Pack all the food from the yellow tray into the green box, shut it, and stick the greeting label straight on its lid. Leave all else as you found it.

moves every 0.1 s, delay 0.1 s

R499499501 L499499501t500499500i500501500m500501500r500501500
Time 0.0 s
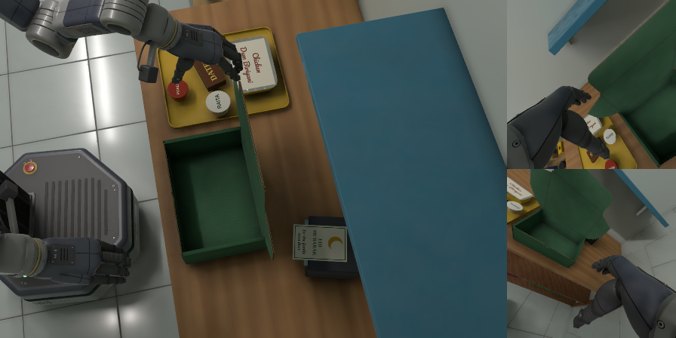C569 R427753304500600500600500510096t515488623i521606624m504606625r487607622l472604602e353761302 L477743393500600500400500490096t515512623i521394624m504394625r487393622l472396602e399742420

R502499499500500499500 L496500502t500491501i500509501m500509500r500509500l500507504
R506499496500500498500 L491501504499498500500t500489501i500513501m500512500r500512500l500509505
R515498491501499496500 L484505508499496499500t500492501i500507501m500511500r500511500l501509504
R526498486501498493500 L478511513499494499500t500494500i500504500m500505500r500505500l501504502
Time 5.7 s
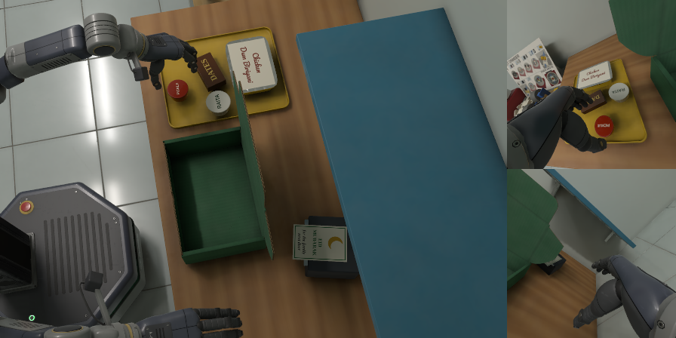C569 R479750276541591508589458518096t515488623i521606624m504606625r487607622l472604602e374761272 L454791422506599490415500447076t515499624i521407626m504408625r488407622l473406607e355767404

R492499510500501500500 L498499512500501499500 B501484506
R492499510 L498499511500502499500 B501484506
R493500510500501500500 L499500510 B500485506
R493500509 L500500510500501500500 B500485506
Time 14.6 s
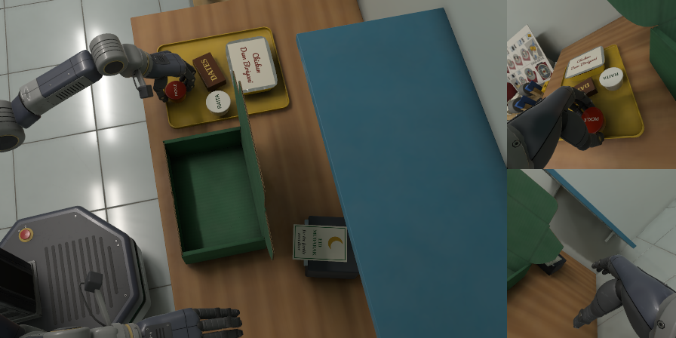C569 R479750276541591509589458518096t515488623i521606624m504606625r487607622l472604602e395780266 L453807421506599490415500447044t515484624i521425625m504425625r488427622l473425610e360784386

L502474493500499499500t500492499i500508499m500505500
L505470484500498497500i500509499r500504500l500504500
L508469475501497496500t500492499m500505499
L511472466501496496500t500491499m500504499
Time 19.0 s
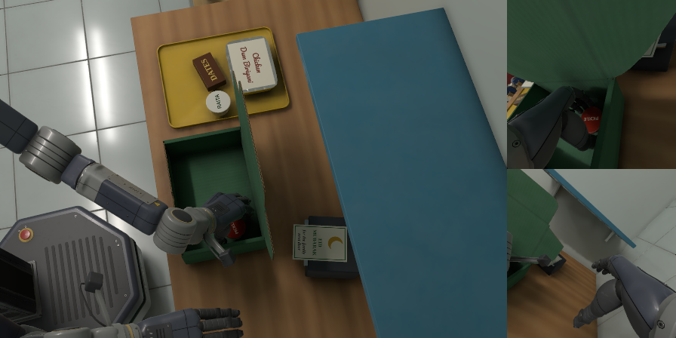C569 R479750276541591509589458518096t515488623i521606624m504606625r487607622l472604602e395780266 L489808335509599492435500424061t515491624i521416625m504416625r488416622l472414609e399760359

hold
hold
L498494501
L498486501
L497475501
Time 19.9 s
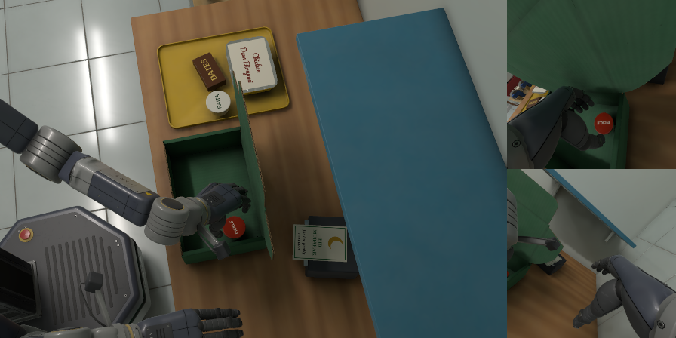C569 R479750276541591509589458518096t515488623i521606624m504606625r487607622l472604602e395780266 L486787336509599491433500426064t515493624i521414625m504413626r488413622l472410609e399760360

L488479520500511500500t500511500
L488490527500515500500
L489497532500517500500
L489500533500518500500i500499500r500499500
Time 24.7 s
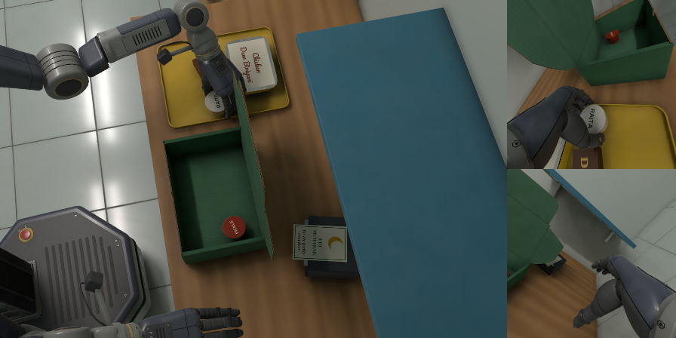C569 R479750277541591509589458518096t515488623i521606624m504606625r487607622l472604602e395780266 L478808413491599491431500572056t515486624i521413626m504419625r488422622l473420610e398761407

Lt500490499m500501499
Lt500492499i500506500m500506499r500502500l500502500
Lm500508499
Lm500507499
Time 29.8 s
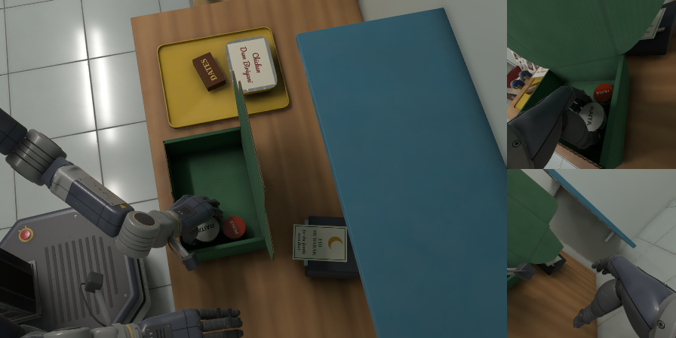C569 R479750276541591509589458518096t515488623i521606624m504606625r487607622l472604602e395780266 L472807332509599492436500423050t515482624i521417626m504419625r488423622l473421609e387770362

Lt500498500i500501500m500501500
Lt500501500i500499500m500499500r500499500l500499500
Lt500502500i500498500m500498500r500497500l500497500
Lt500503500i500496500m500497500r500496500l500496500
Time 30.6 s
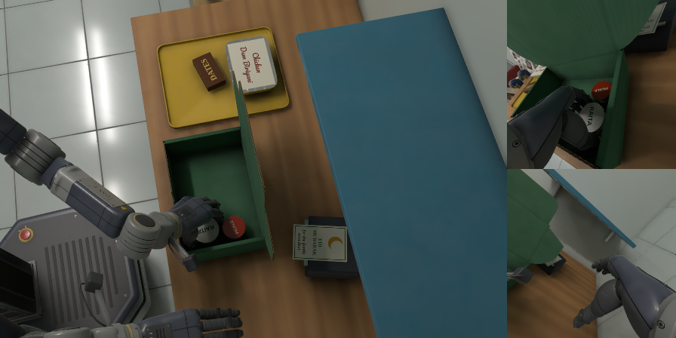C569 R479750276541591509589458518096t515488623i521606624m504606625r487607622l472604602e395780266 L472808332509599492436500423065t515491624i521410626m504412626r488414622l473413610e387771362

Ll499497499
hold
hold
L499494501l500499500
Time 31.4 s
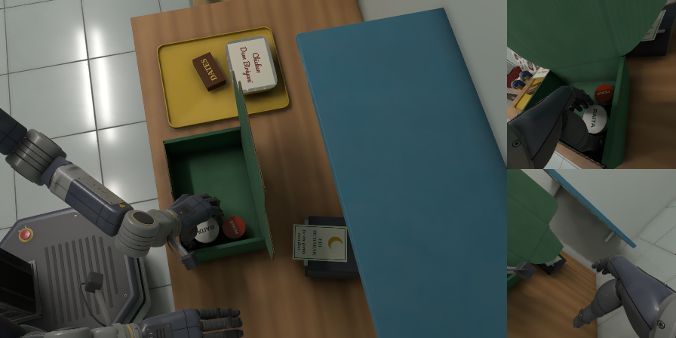C569 R479750276541591509589458518096t515488623i521606624m504606625r487607622l472604602e395780266 L472801333509599492436500423068t515495624i521411626m504411626r488411622l472409609e389769361

L497458511500501500500t500504500i500496500m500496500r500495500l500496499
L496467522501503500500t500513500i500488500m500487500r500487500l500492496
L495478532501504500500t500517499i500486499m500483500r500487500l500487494
L493490542502505499500r500491500
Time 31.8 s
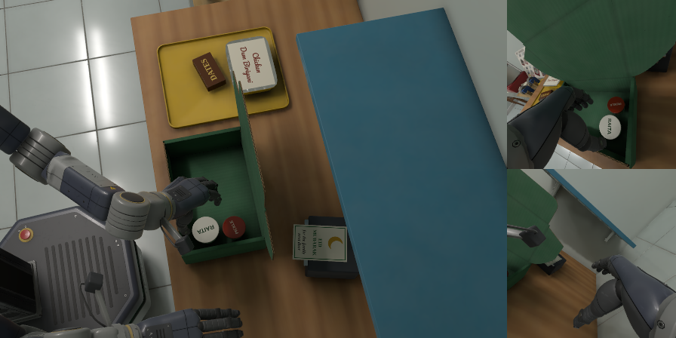C569 R479750276541591509589458518096t515488623i521606624m504606625r487607622l472604602e395780266 L471784341509599493433501426092t515507624i521400626m504400626r488400622l473403606e390769364

L492498549502506499500i500494499r500493500l499493497
L492501552502507500500l499497498
L492502553502507500500
L491502552502507499500
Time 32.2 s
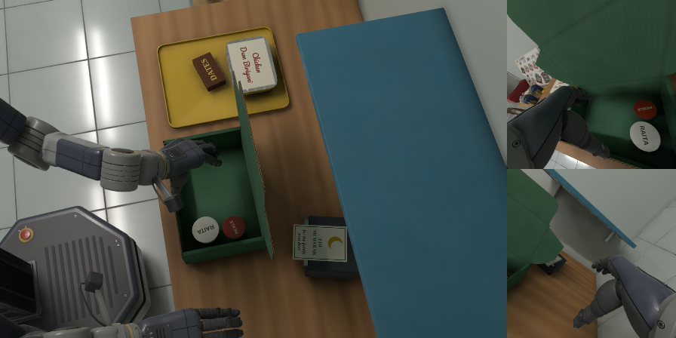C569 R479750276541591509589458518096t515488623i521606624m504606625r487607622l472604602e395780266 L468784361509599494427503432096t515512623i521395625m504394626r487393622l472397603e382776375

L491502552502507499500
L492501553502507500500
L492501552502507500500
L492502552502507499500
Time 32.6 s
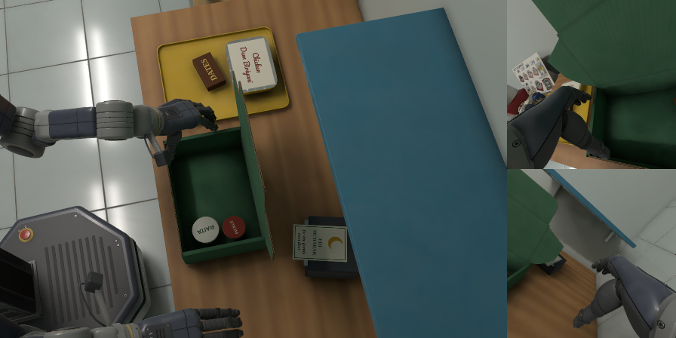C569 R479750276541591509589458518096t515488623i521606624m504606625r487607622l472604602e395780266 L465785384509599496420505440096t515512623i521396625m504394626r487393622l472396602e375780382

L492502552502507499500
L495502550502507499500
L500502548502507499500
L511503543502508500500
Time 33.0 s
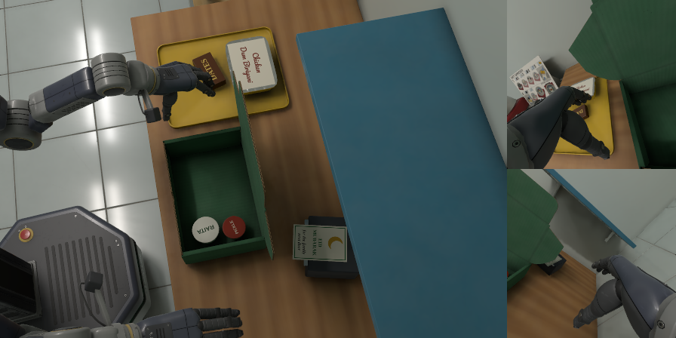C569 R479750276541591509589458518096t515488623i521606624m504606625r487607622l472604602e395780266 L463786406510599498414508450096t515512623i521396625m504394626r487393622l472396602e372781387

L523504537503509500500
L534505532503509499500
L540506528503509499500
L543506526503510499500
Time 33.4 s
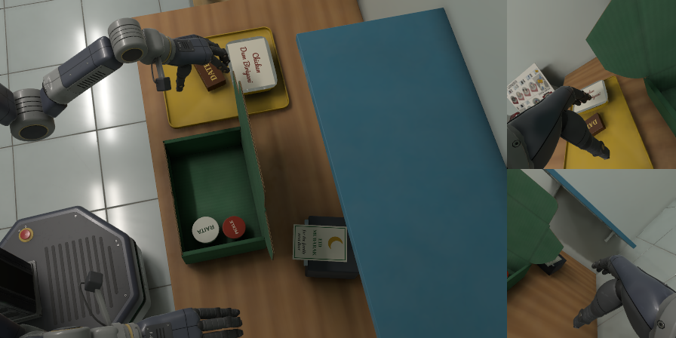C569 R479750277541591509589458518096t515488623i521606624m504606625r487607622l472604602e395780266 L475788422510599500408509462096t515512623i521396625m504394626r488393622l472396602e383776392

L543505525503510498500
L539504523502509498500
L533504520502507499500
L523503514502505499500
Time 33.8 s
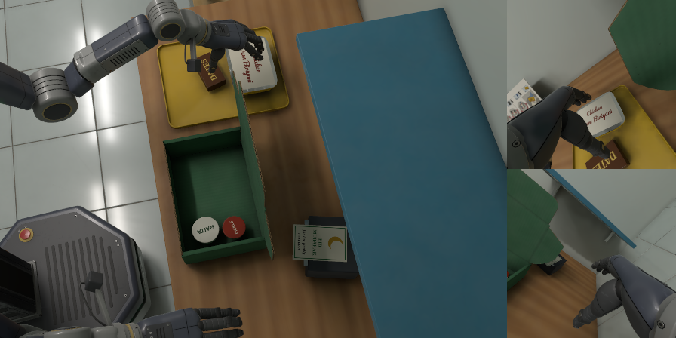C569 R479750277541591509589458518096t515488623i521606624m504606625r487607622l472604602e395780266 L493790433511599501404511476096t515512623i521396625m504394626r488393622l472396602e395766400

L514501507501503499500
L506500502
L501499500
hold
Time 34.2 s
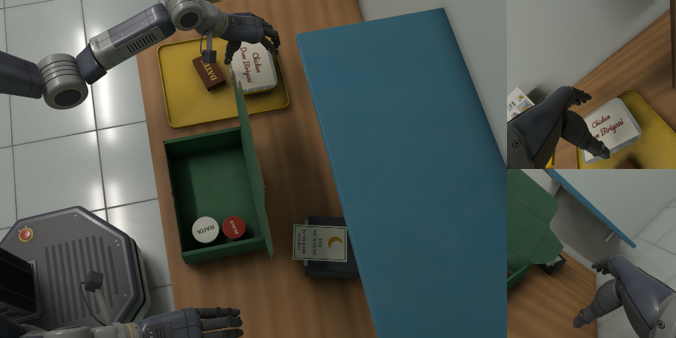C569 R479750277541591509589458518096t515488623i521606624m504606625r487607622l472604602e395780266 L498791436512599502403512480096t515512623i521396625m504394626r488393622l472396602e398763402

hold
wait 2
L499500499
L500500499
hold
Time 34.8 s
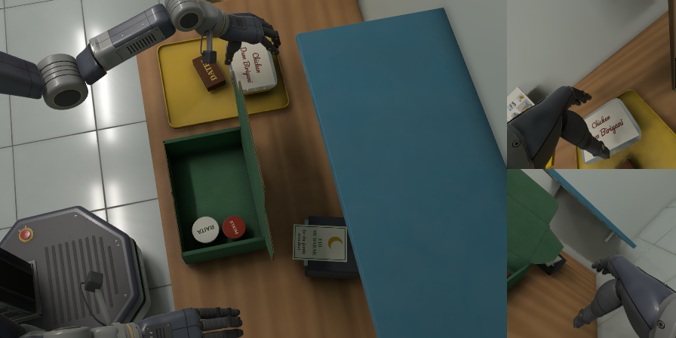C569 R479750277541591509589458518096t515488623i521606624m504606625r487607622l472604602e395780266 L499791436512599502403512480096t515512623i521396625m504394626r488393622l472396602e398763402

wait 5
Ll501501501
Lt500503499i500494498m500498499r500500499
Lt499511495i500486493m500491495r500495497l500499500
Lt499517490i500477486m500483489r500487492l499493495
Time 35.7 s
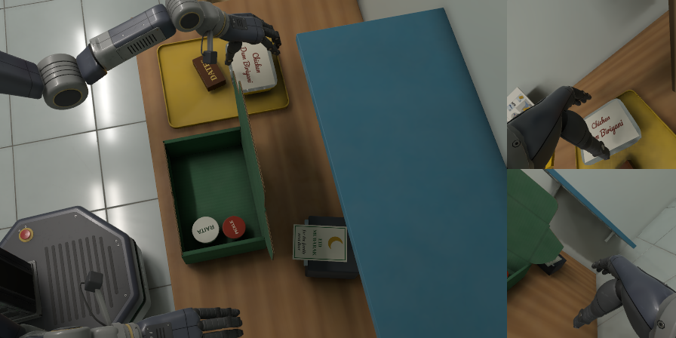C569 R479750277541591509589458518096t515488623i521606624m504606625r487607622l472604602e395780266 L499791436512599502403512480096t515516622i521391623m504391624r487392621l472396602e398763402

Lt501519486i500481486m500482487r500484489l498486489
Lt502514488i500486487m500489490r500485489l498483485
Lt500507493i500496494m500491493l499487488
Lt498503497i500496496m500495496r500492493
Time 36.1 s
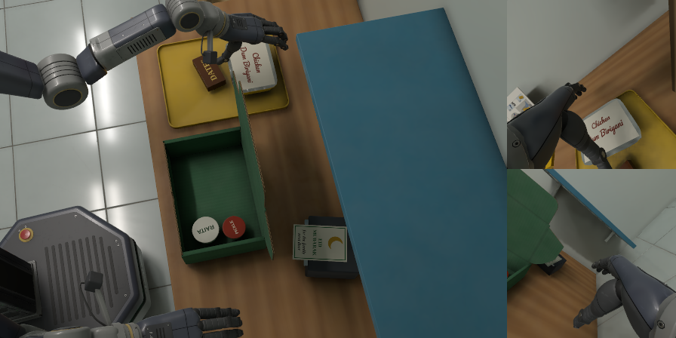C569 R479750277541591509589458518096t515488623i521606624m504606625r487607622l472604602e395780266 L499791436512599502403512480096t516536607i521372609m504373611r487374609l471382591e398763402

Lt499501498i500498498
Lt500497503i500505504m500505504r500505504l501505505
L499500500t501489509i500513510m500512510r500511509
L499502500t500488510m500512510r500511509l501505505
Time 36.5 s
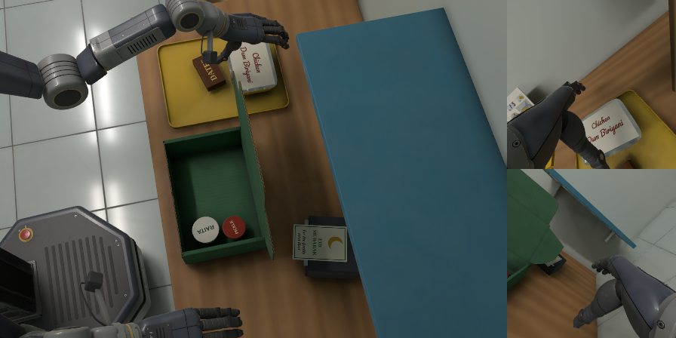C569 R479750277541591509589458518096t515488623i521606624m504606625r487607622l472604602e395780266 L499792436512599502403512480096t515533610i521376612m504375613r487376610l472384593e398763402

L499504500t500489508i500506504m500505504r500505504l500504503
L498506500500501500500t500495504r500504503
L499507501t500502499i500503501m500501500r500503502l500501501
L499508501t500507495i500502502m500504502
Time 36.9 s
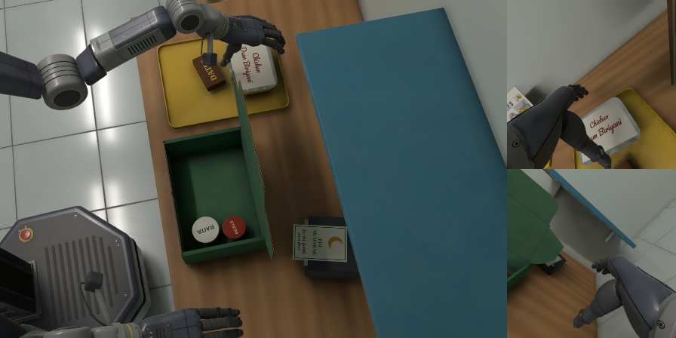C569 R479750277541591509589458518096t515488623i521606624m504606625r487607622l472604602e395780266 L499794436512599502403512480096t515523618i521383617m504381618r487383616l472387596e397764402

L499507501t500501499i500502502
L499508501t500496502i500499500m501500500
L499508501t500492504i500502500m500501500
L499507500t500499500i500501500
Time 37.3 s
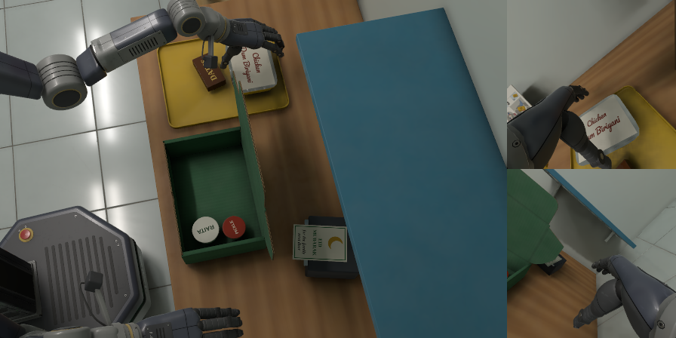C569 R479750277541591509589458518096t515488623i521606624m504606625r487607622l472604602e395780266 L499798436512599502403512480096t515522618i521385618m504384619r488384616l472387596e397764402

L499507500t500499500i500499500m500499500
L499508501t500495502i500502501m500500501r500502501l500501501
L499511501t500500501i500501501m500502502
L499513500t500498501i500502501m500501500r500501501
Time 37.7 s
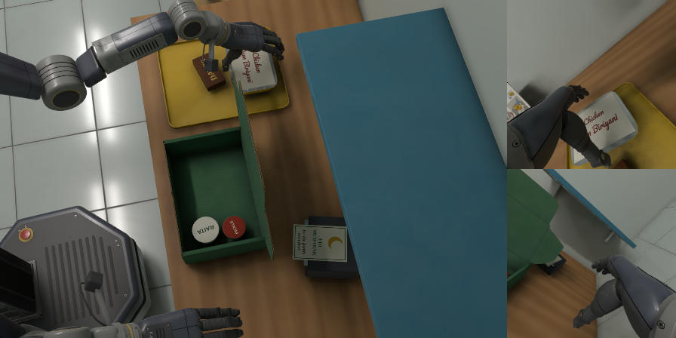C569 R479750277541591509589458518096t515488623i521606624m504606625r487607622l472604602e395780266 L499802436512599502403512480096t515519619i521386619m504384620r488385617l472388597e396765402

L499513500t500491503i500505502m500503501
L498511500t500499500i500501500m500501500r500504503l500504503
L497507499t500495501i500502501m500502501r500505503l500505503
L498503499t500489503i500505502m500504502r500505503l500505503
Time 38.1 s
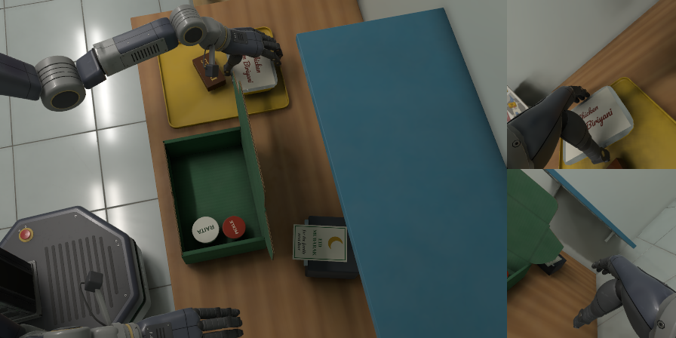C569 R479750277541591509589458518096t515488623i521606624m504606625r487607622l472604602e395780266 L498807436512599502403512480096t515515620i521389620m504387621r488389620l472393600e396765402

Lt500483504i500508503m500506502
L498500500
Li500505502m500503501r500502501l500501501
Li500508503m500502501
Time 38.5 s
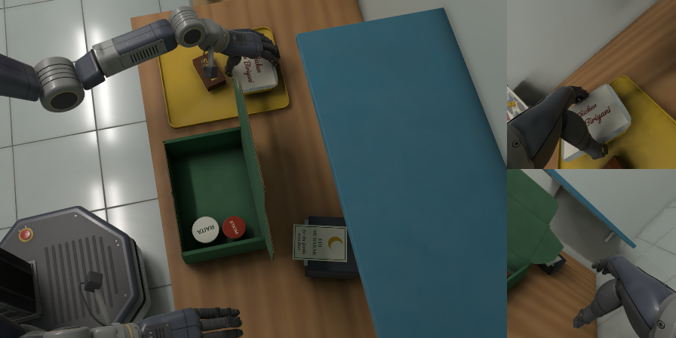C569 R479750276541591509589458518096t515488623i521606624m504606625r487607622l472604602e395780266 L498807436512599502403512480096t515506623i521392622m504393623r488392621l472394601e395766401

Lt500491502i499509503m500502501r500502501l500502502
Li499510503m500503501r500502500
Lt501490502
Lt501487503i500511504m500504502r500503500l500502501
Li500511504r500503500l500502501
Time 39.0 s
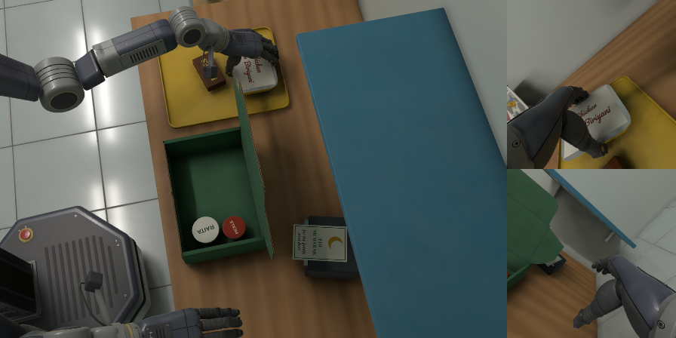C569 R479750277541591509589458518096t515488623i521606624m504606625r487607622l472604602e395780266 L498807436512599502403512480096t515506623i521393623m504396624r488394621l472396603e395766401

Rt500504501i500496501m500496500r500496500l500497502 L499499500t501486503i500512504r500504501
Rt500512501i500488501m500488500r500488500l500491505 L499496500r500504501
Rt500510501i500487501m500488500r500488500 L499490499
Rt500513500i500489500m500488500r500488500l501491504 L495480498t500485502
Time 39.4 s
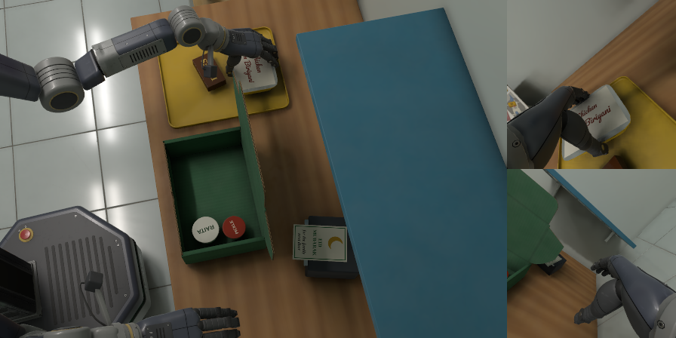C569 R479750277541591509589458518082t515498624i521594626m504596625r488596622l472597606e395780266 L498806436512599502403512480096t516506624i521393623m504396625r488395621l472398603e395766401

Rt500512500i500489500m500488500r500488500l501490503 L490470496
Rt500512500i500490500m500488500r500488500l501490502 L479467492
Rt500509500i500495500m500497500r500494500l500494501 L469469487
Rt500502500m500498500r500498500l500497500 L460474484t498487502r500504501
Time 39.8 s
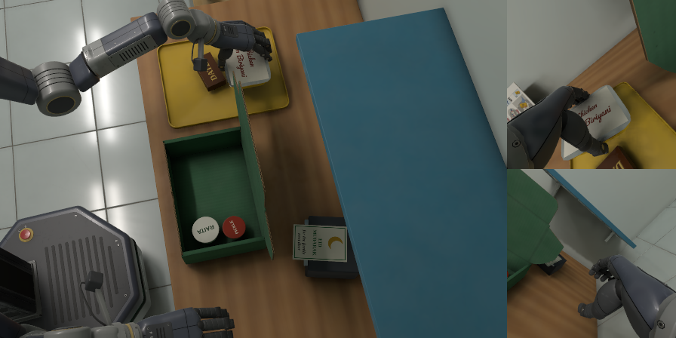C569 R479750277541591509589458518057t515511624i521583626m504584625r488583622l473586609e395780266 L490794433512599502403512480096t516506624i521393623m504396625r488395621l472398603e390770399

Rt500507500i500496500m500497500r500499500 L455477482
Rt501519497i500489499m500492499 L453478481
Rt500503500i500498500m500499500 L454479480
Rt500494500i500503500m500501500 L461482476
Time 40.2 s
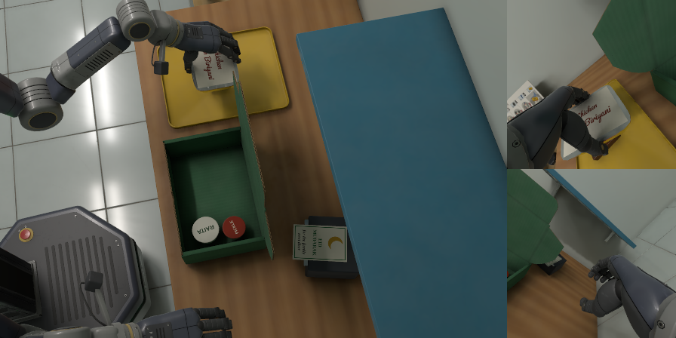C569 R479750277541591509589458518038t516524623i521576625m504579625r488582622l473584609e395780266 L470785425512599502403513480096t515507623i521393623m504396625r488395621l472398603e378778394

L471486470
L485490462
L497494455
L507497450
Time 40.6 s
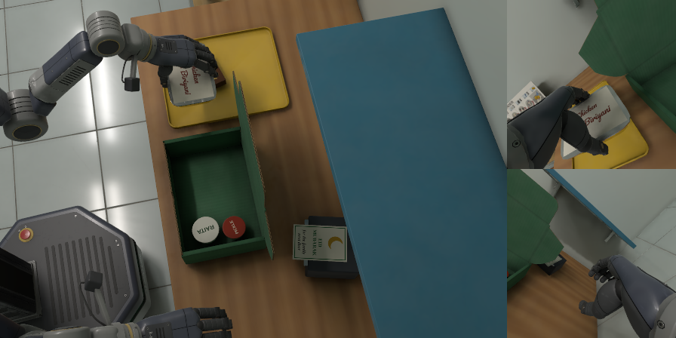C569 R479750277541591509589458518053t515513624i521581625m504582625r488582622l473584609e395780266 L463781406512599502403512480096t515507624i521392623m504396625r487394621l472398603e372781389

L511499448
L512499447
L512499448
L512499448
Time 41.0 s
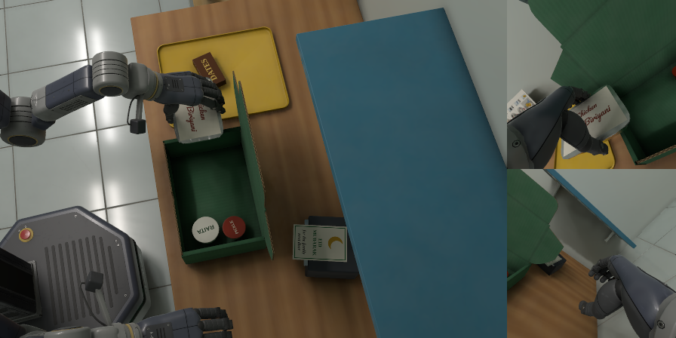C569 R479750276541591509589458518053t515513624i521581625m504582625r488582622l473584609e395780266 L469781386512599502403512480096t515507624i521392623m504396625r487394621l472398603e375780385

L511499449
L510499453i499512503r501505502
L509499460
L506499472
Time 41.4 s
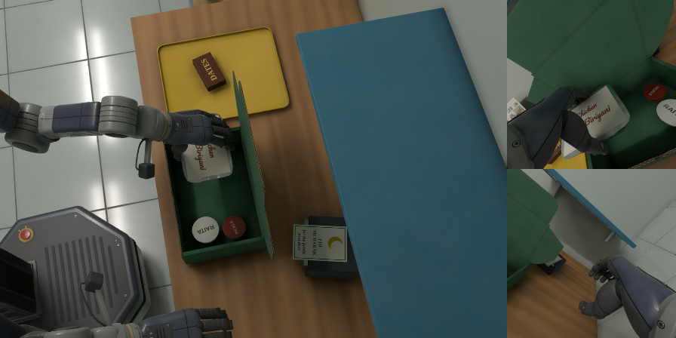C569 R479750276541591509589458518053t515513624i521581625m504582625r488582622l473584609e395780266 L474781364512599502403512480096t515506624i521392623m504396625r488394622l472398603e381777381

L503499484
L500498494
L499498499
hold
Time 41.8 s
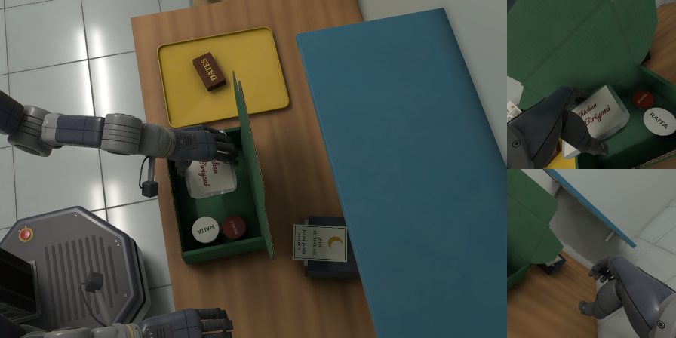C569 R479750276541591509589458518053t515513624i521581625m504582625r488582622l473584609e395780266 L475781361512599502403512480096t515506624i521392623m504396625r488394622l472398603e382777380

hold
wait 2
L498498502
hold
hold
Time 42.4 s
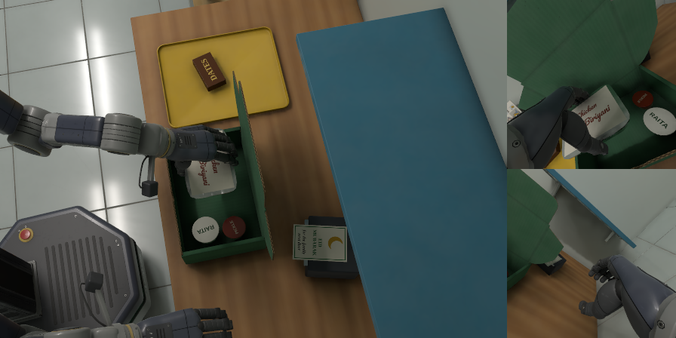C569 R479750276541591509589458518053t515513624i521581625m504582625r488582622l473584609e395780266 L475782361512599502403512480096t515506624i521392623m504396625r488394622l472398603e382777380

hold
L499504501
L499512501
L499524501
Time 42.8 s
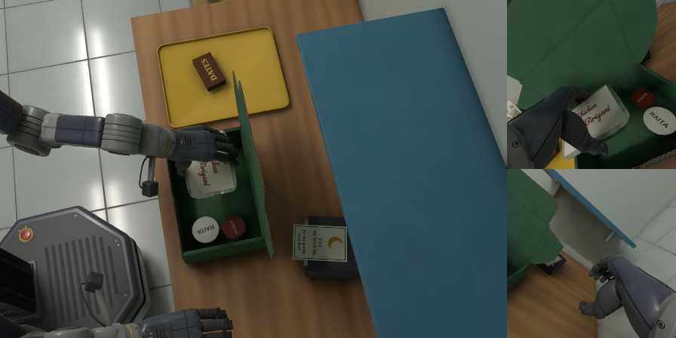C569 R479750276541591509589458518053t515513624i521581625m504582625r488582622l473584609e395780266 L475784361512599502403512480096t515506624i521392623m504396625r488394622l472398603e380777380

L499533501
L499537501
L499536501
L499529501t499487502
